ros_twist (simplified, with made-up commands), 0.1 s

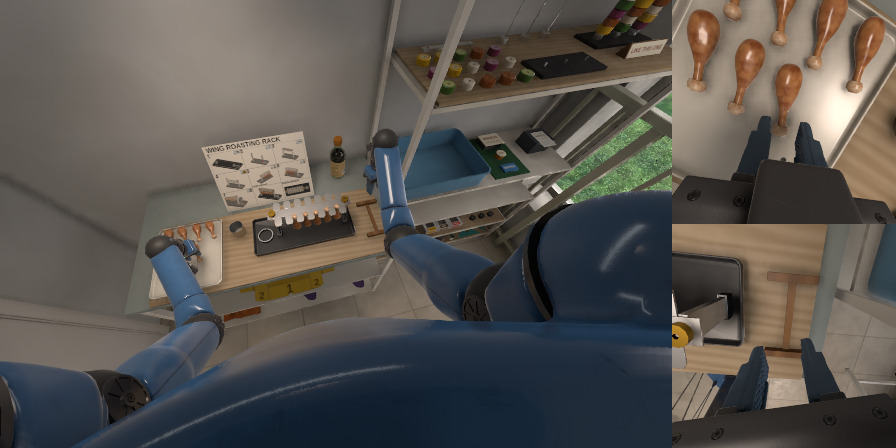R 602 -298 213, 0 0 -100, 27 -96 0, 36. L 560 452 76, 32 12 -94, 34 -94 0, 28. Base. Head -14 60. Camera 95 -16 904, 49 -12 -87, -24 -97 0

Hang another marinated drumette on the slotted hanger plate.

right_twist: {linear: {x: 0.000, y: 0.000, z: 0.000}, angular: {x: 0.00, y: 0.00, z: 0.00}}
right_gripper: {position: 0.036}
left_twist: {linear: {x: -0.001, y: 0.000, z: -0.066}, angular: {x: 0.00, y: 0.00, z: 0.04}}
left_gripper: {position: 0.028}
cmd_vel: {linear: {x: 0.000, y: 0.000}, angular: {z: 0.00}}
head: {pan: 0.00, tilt: 0.00}
